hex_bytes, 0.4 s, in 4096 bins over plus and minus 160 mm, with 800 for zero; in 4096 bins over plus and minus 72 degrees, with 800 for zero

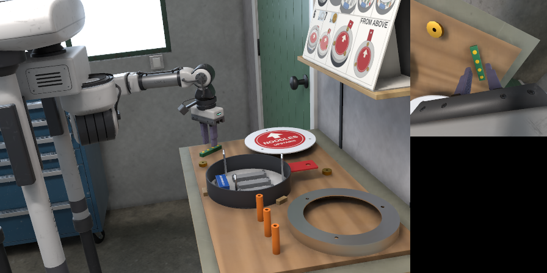R -34 511 1308, 0 100 1, -67 -1 74, 30. Base. Camera 564, -3 35 94, 100 10 0

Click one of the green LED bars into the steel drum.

8047FC9118088027F8BA7800800800
